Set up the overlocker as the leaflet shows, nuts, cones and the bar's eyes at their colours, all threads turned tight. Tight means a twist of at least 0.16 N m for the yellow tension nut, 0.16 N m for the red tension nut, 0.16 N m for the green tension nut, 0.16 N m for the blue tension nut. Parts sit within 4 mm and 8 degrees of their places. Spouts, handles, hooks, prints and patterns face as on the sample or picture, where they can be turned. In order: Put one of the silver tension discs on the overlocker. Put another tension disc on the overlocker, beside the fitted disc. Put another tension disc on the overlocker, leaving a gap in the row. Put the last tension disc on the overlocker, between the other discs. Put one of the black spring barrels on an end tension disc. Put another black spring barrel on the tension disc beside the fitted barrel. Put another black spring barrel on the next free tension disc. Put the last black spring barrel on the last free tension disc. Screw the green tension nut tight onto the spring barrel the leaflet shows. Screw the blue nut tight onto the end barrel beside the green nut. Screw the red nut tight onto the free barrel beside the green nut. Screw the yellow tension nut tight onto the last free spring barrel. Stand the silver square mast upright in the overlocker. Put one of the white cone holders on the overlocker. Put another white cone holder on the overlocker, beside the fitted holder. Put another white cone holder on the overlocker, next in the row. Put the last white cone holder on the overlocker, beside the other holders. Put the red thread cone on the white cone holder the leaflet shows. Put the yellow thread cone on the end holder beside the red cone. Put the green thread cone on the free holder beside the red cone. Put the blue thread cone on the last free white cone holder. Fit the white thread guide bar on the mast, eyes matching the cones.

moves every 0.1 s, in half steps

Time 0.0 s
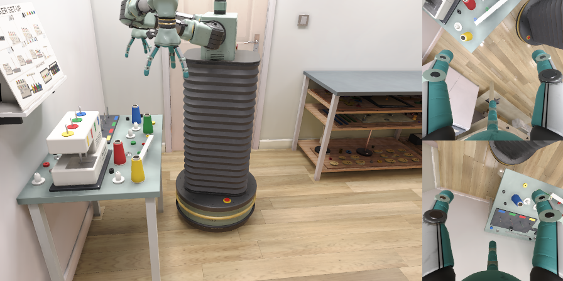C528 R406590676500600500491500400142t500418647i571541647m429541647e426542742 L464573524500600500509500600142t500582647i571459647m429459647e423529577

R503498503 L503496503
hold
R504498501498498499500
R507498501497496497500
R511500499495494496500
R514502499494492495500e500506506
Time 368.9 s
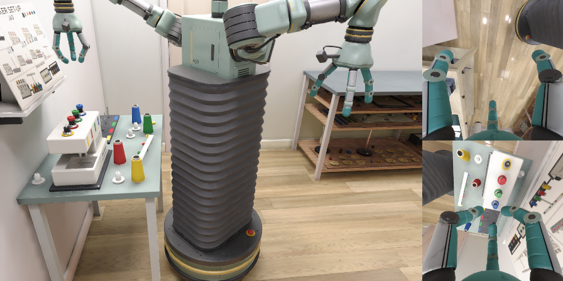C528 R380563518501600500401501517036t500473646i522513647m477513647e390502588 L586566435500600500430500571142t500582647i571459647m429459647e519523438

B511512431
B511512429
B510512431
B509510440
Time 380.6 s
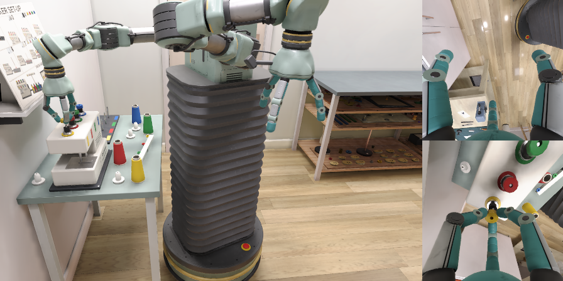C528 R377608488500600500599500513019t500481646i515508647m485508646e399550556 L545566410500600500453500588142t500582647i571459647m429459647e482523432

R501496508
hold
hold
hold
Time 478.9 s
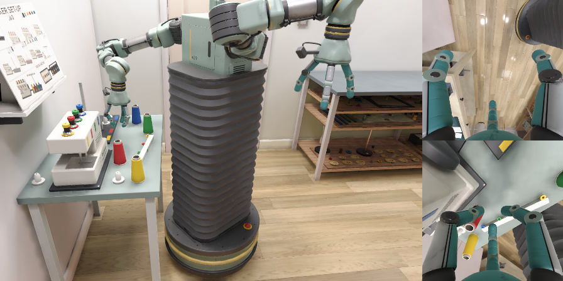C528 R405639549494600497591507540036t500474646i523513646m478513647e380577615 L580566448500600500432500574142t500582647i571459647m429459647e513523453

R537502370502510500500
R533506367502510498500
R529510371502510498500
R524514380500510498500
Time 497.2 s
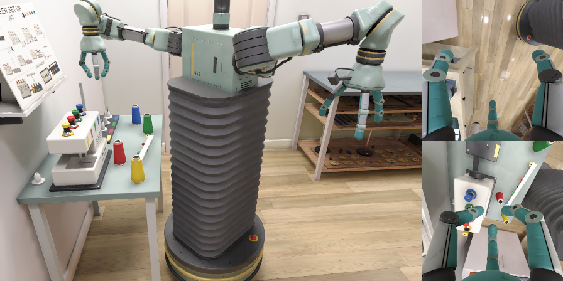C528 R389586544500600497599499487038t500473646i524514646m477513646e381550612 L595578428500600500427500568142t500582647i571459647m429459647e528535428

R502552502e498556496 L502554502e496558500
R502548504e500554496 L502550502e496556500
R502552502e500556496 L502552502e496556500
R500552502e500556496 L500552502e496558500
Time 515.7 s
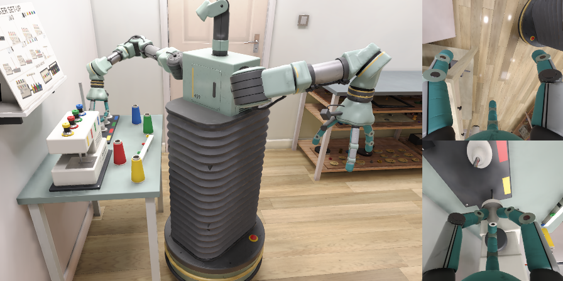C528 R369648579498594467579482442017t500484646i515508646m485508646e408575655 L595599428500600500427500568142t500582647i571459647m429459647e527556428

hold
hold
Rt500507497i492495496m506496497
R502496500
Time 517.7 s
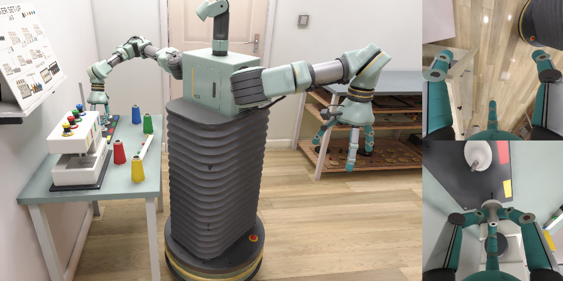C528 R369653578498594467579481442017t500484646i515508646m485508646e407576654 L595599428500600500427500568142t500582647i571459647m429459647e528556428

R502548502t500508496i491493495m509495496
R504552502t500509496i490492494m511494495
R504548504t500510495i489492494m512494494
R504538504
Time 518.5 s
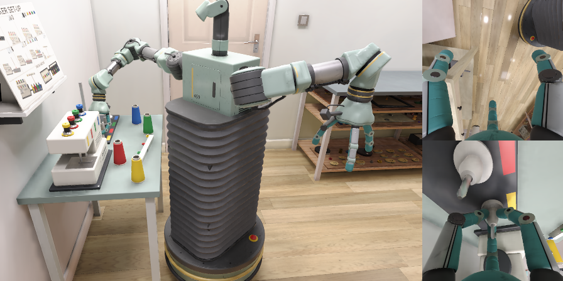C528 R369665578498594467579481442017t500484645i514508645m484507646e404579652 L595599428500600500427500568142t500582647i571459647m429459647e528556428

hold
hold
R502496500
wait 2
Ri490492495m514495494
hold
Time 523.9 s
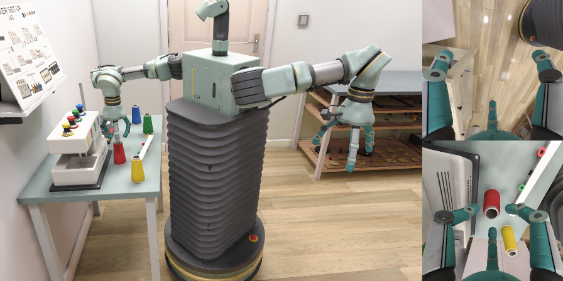C528 R408646528501600500598500478054t500465647i530517646m469518646e379601591 L595599428500600500427500568142t500582647i571459647m429459647e528556428

R498546502
R498546502
R500542502
R502528502
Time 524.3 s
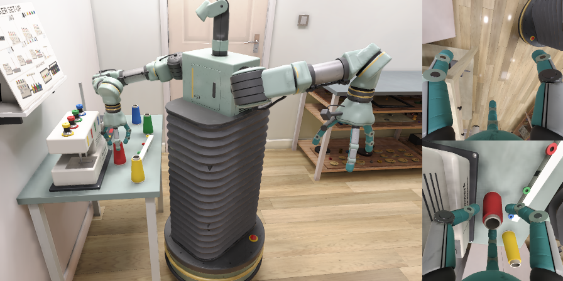C528 R407654528501600500598499478054t500465647i530517646m469518646e380607592 L595599428500600500427500568142t500582647i571459647m429459647e528556428

R502514502
hold
hold
hold
Rt500505500i496498500m504498500
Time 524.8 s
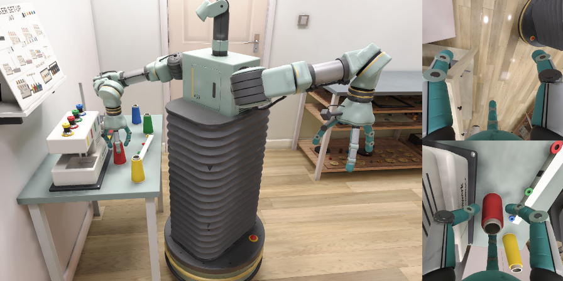C528 R407656528501600500598499478054t500465647i530517646m469518646e381608592 L595599428500600500427500568142t500582647i571459647m429459647e528556428

hold
Rt500505500i496498500
Rt500505500i496498500m504498500
Rt500505500i496498500
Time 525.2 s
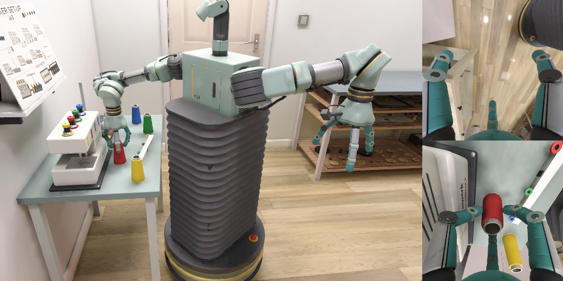C528 R407656528501600500598499478042t500472647i525515646m474515646e381608592 L595599428500600500427500568142t500582647i571459647m429459647e528556428

Rt500505500i496498500m503498500
Rt500505500i496498500m503498500
Rt500501499i496498500m503498500
Rt500504499i496497499m504498499
Rt500512495i486491493m514492494
Rt500521491i477487487m523487488
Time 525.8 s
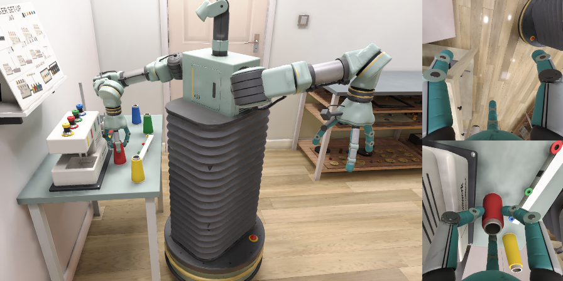C528 R407656528500600500598500478036t500475647i522513647m476514646e381608592 L595599428500600500427500568142t500582647i571459647m429459647e528556428

Rt500523489i474485484m526484485
Ri475486485
Rt500521490
hold
hold
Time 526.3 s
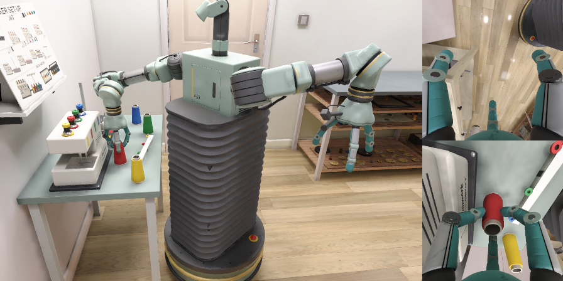C528 R407656528501600500598499478033t500477646i521512646m477514646e381608592 L595599428500600500427500568142t500582647i571459647m429459647e528556428

R502480504500502502500e498494496
R502464508500506502500
R503442520500516504500
R504430536500526504500
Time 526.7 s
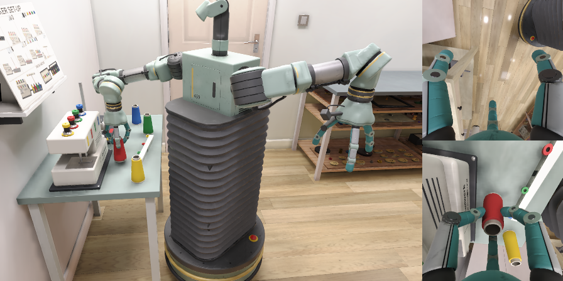C528 R407651530499600500596501474033t500477646i521512646m477514646e380605592 L595599428500600500427500568142t500582647i571459647m429459647e528556428

R497418558500534504500
R490414573500540502500
R474416583500542500500
R462420588498540498500
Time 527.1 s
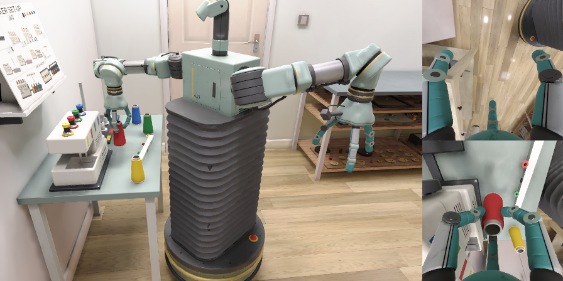C528 R405637541498600500588502453033t500477646i520512646m477514646e379592602 L595599428500600500427500568142t500582647i571459647m429459647e528556428

R451428597496538498500
R445434605492536500500
R441448609492536502500
R437462607492536502500
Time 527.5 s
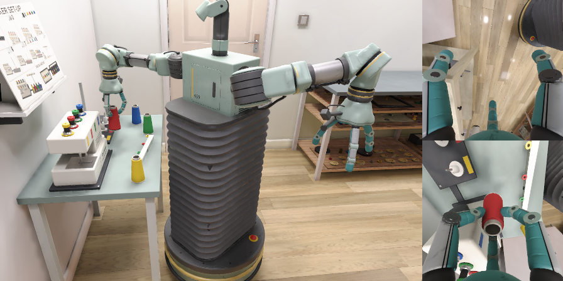C528 R396627557497600496577500436033t500477646i520512646m477514646e385584624 L595599428500600500427500568142t500582647i571459647m429459647e528556428

R431478607496538502500
R423490608498540500500
R419500610500542498500
R417504612502542496500i476486486m525483485
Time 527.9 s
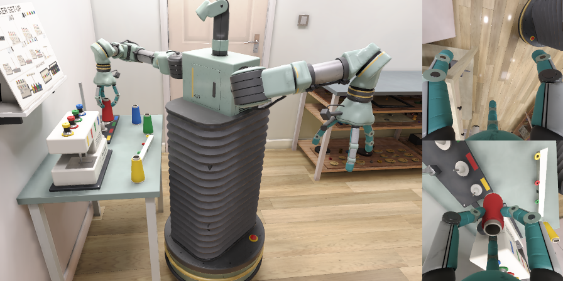C528 R383626575497600495560498420033t500477646i520512646m477514646e396581644 L595599428500600500427500568142t500582647i571459647m429459647e528556428

R417510612504542496500
R419514612506542496500
R429520602506540496500
R440524587506538498500
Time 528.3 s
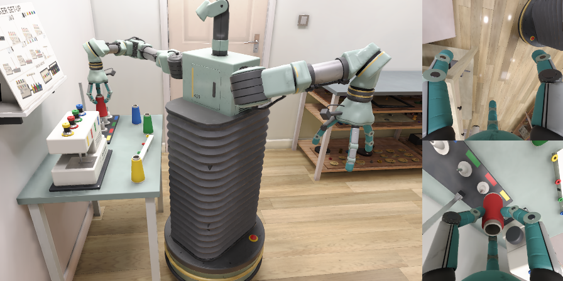C528 R370629592500600498540499408033t500477646i520512646m477514646e405578653 L595599428500600500427500568142t500582647i571459647m429459647e528556428

R461526560504528498500
R478526533502518500500
R493516514
hold
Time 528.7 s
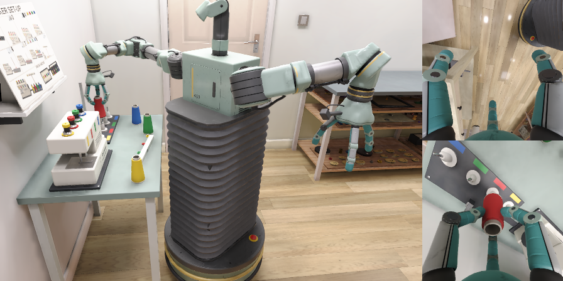C528 R366633598500600500530499405033t500477646i520512646m477514646e408578655 L595599428500600500427500568142t500582647i571459647m429459647e527556428

hold
R502498500
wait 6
R502496498
hold
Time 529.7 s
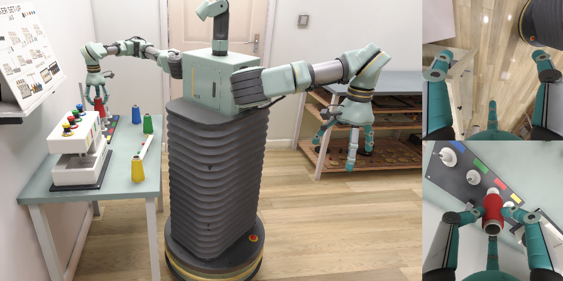C528 R366633598500600500530500405033t500477646i520512646m477514646e408578655 L595599428500600500427500568142t500582647i571459647m429459647e527556428

hold
hold
hold
R506512504
R508530504
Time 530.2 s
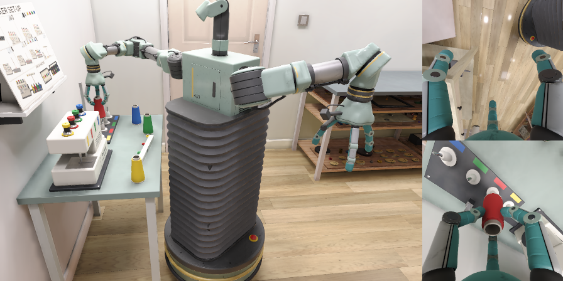C528 R366634598500600500530500405033t500477646i520512646m477514646e408578655 L595599428500600500427500568142t500582647i571459647m429459647e527556428

R508550506m525482485
R504560504
R502562502
R502558500
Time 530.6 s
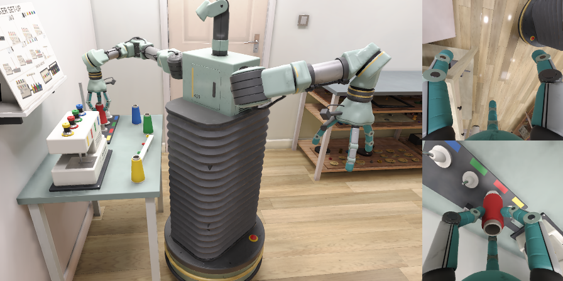C528 R367643599500600500530500405033t500477646i520513646m477513646e408578656 L595599428500600500427500568142t500582647i571459647m429459647e527556428

R502544500
R504530500
R502516500
R504508500
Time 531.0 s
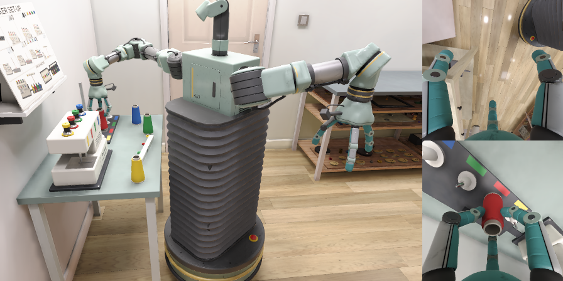C528 R367650599500600500530500405033t500477646i520513646m477513646e407578655 L595599428500600500427500568142t500582647i571459647m429459647e527556428

R502502500
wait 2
Rt500516493i482489491m520486490
Rt500505498i494496497m507495497
Rt500499500i501500500m499500500
Rt500498500i502501500m498501500
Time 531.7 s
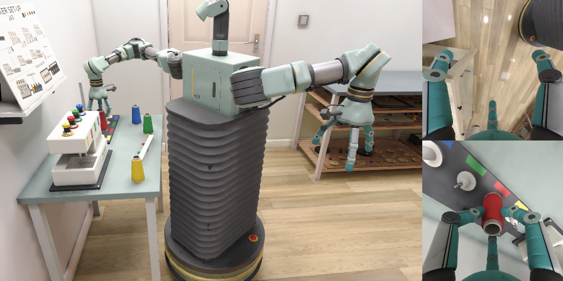C528 R367650599500600500530500405036t500475647i521513646m476514646e407578655 L595599428500600500427500568142t500582647i571459647m429459647e527556428

Rt500497500i502502500m497502500
Rt500496500i503502500m497502500
Rt500495500i504502500m496502500
R502498502i504502500m499501500
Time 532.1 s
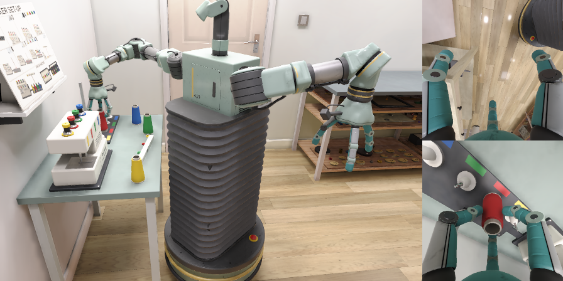C528 R367650599500600500530500405044t500471647i524515646m472516646e407578655 L595599428500600500427500568142t500582647i571459647m429459647e527556428

hold
Rt500499500
Ri501500501
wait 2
R502476500t500497500i503501500m498501500e500508502
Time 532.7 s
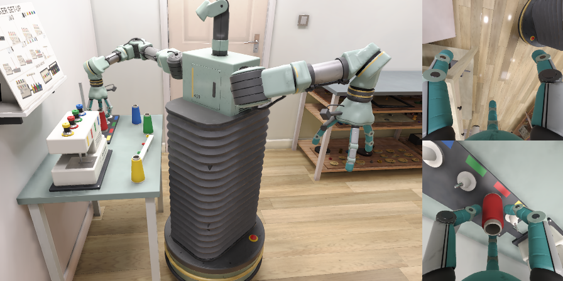C528 R367650599500600500530500405048t500468647i527516647m472516646e407578655 L595599428500600500427500568142t500582647i571459647m429459647e527556428

R502456500
R502434500t500497500
R504428496502500500500
R511432473
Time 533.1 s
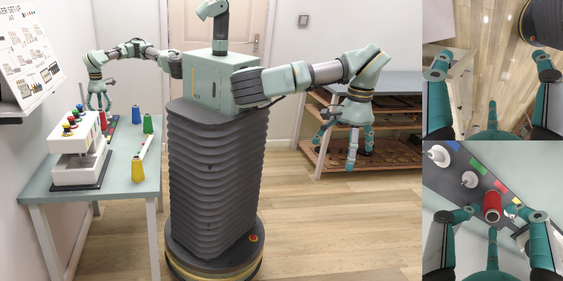C528 R367641598500600500530500405053t500465647i530517647m470517646e408579656 L595599428500600500427500568142t500582647i571459647m429459647e527556428

R519444447504500502500
R530464418504500502500
R537484400
R539514392
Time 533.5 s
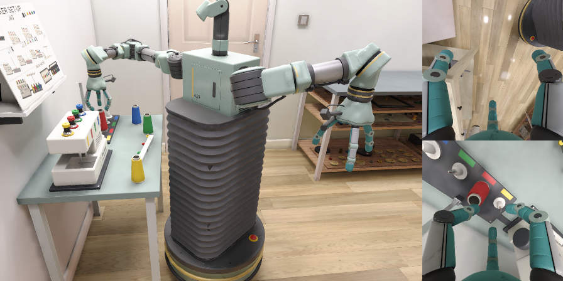C528 R371635585499600502530502405053t500465647i530517647m470517646e402580650 L595599428500600500427500568142t500582647i571459647m429459647e527556428

R539540394498500498500
R532550410496500498500
R527546433
R516528459
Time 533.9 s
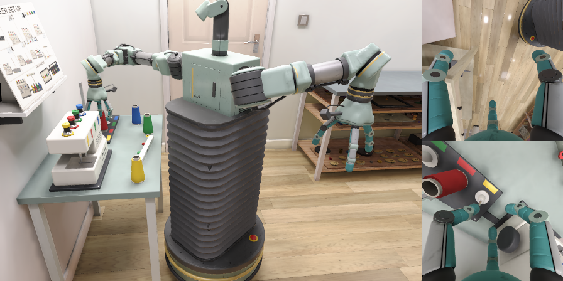C528 R376643571500600501530501405053t500465647i530517647m470517646e393584640 L595599428500600500427500568142t500582647i571459647m429459647e528556428

hold
R504502496498500500500
hold
R502498502
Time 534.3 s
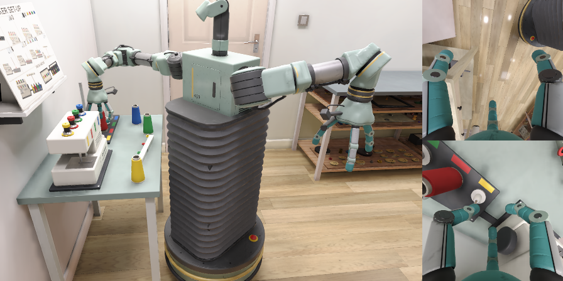C528 R377644570500600500530500405053t500465647i530517647m470517646e392585638 L595599428500600500427500568142t500582647i571459647m429459647e528556428

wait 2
R502494500 L502496500
R502484502e498488496 L502486502e496490500
R502470502e498472496 L502470502e496474500
R500452502e498456498 L502452502e496456500
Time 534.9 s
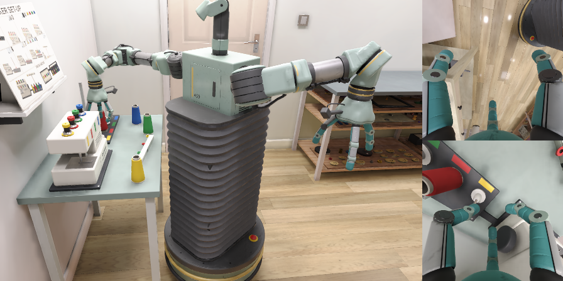C528 R377642569500600500530500405053t500465647i530517647m470517646e392584638 L595598428500600500427500568142t500582647i571459647m429459647e528555428

R502438502e498446496 L502440502e496444502
R502432500e498444496 L502434500e498440502
R502436500e498444496 L502438500e496442502
R500442500e498446496 L502442500e498446500
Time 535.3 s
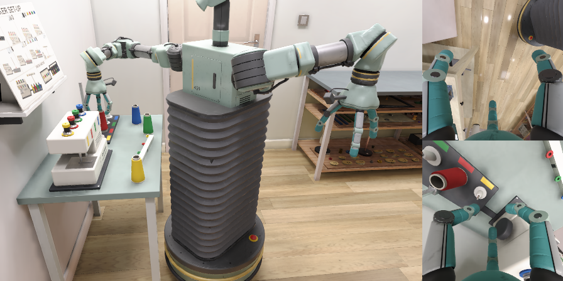C528 R377632569500600500530500405053t500465647i530517647m470517646e392575638 L595587428500600500427500568142t500582647i571459647m429459647e528545428

R502442502e498446496 L502442502e496446500
R502442502e498446496 L502442502e496448500
R502442502e498448496 L502444502e496448500
R502446502e498448496 L502448502e496452500
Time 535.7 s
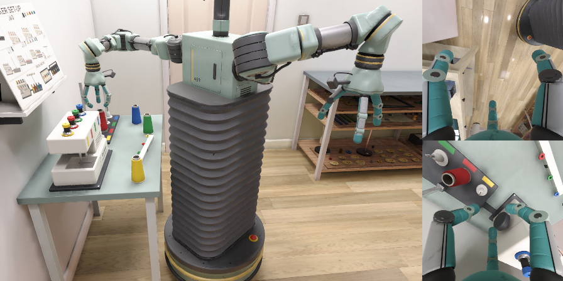C528 R377623569500600500530500405053t500465647i530517647m470517646e392566638 L595578428500600500427500568142t500582647i571459647m429459647e528536429

R502450500e498452496 L502450502e496454498
R502448500e498448496 L502448502e496452498
R502446500e498446496 L502446500e496450498
R502450502e498444496 L502452500e496452498
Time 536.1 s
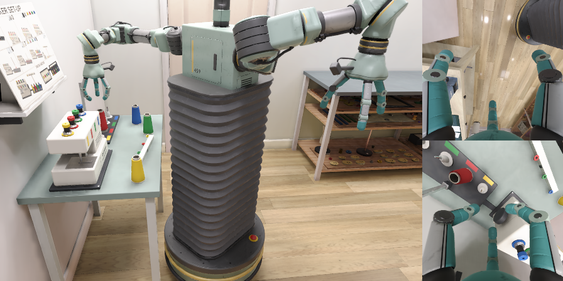C528 R377615569500600500530500405053t500465647i530517647m470517646e392557638 L595570428500600500427500568142t500582647i571459647m429459647e528527428

R502462502e498456496 L502464502e496466496
hold
hold
hold
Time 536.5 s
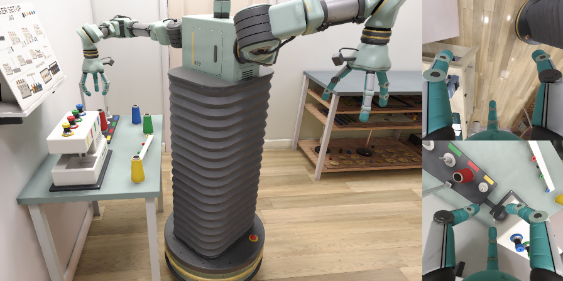C528 R377611570500600500530500405053t500465647i530517647m470517646e392551638 L595566428500600500427500568142t500582647i571459647m429459647e528523428

hold
hold
hold
hold
B502504494
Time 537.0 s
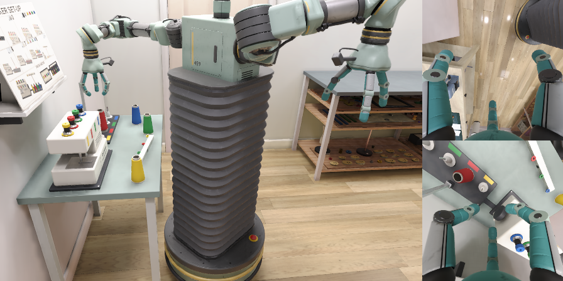C528 R377610570500600500530500405053t500465647i530517647m470517646e392551638 L595566428500600500427500568142t500582647i571459647m429459647e528523428

B506513480
B512525462
B518536447
B523543436
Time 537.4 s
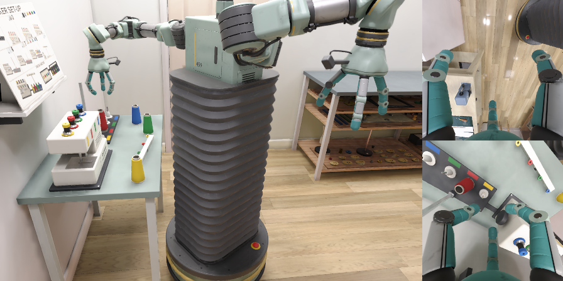C528 R383611575500600500519500402053t500465647i530517647m470517646e403552640 L583565410500600500435500576142t500582647i571459647m429459647e519523418

B525547431
B525546431
B522541437
B517533449
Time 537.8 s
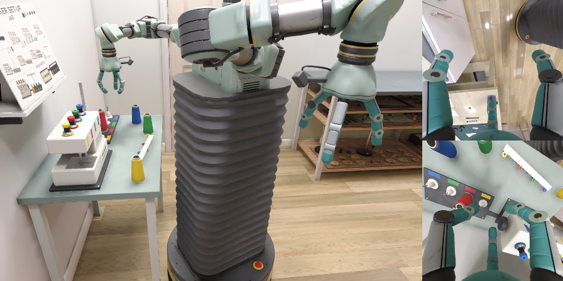C528 R394610577500600501500501400053t500465647i530517647m470517646e427551640 L561566378500600501450499587142t500582647i571459647m429459647e498523400

B511523465
L502492512 B505511483
hold
hold
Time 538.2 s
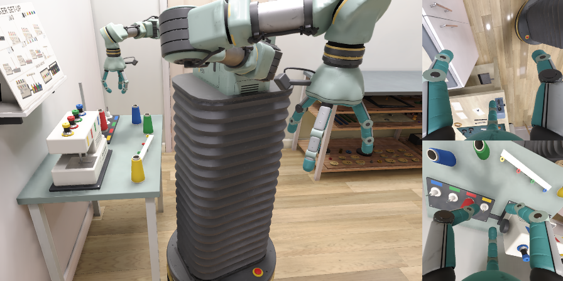C528 R397610580500600500496500400053t500465647i530517647m470517646e436551639 L555566373500600500454500589142t500582647i571459647m429459647e491522395

hold
hold
hold
hold
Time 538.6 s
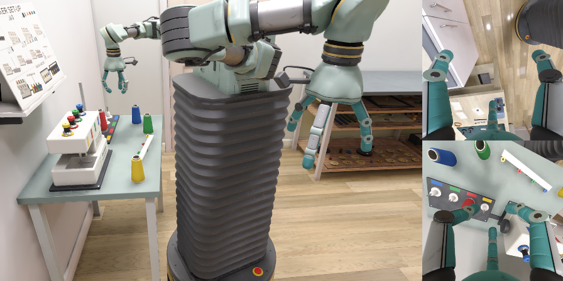C528 R397610580500600500496500400053t500465647i530517647m470517646e435551639 L554566373500600500454500589142t500582647i571459647m429459647e491523396

R502496499
hold
hold
hold
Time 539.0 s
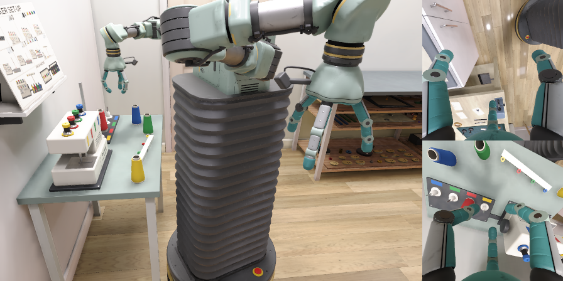C528 R397610580500600500496500400053t500465647i530517647m470517646e435551639 L555565373500600500454500589142t500582647i571459647m429459647e491523395

hold
hold
R511504480500490500500
R522514458500480500500
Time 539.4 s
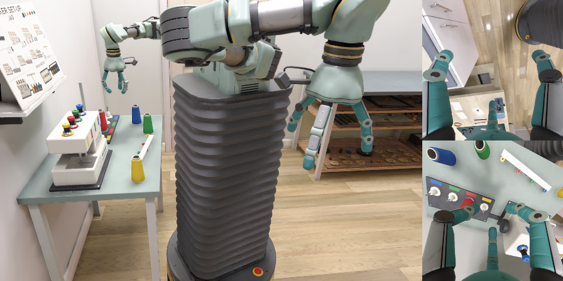C528 R398611579500600500498500400053t500465647i530517647m470517646e435551639 L554566373500600500454500589142t500582647i571459647m429459647e491523395

R537526422500464500500
R549538393500450500500
R558544374500440500500
R562548364500436500500
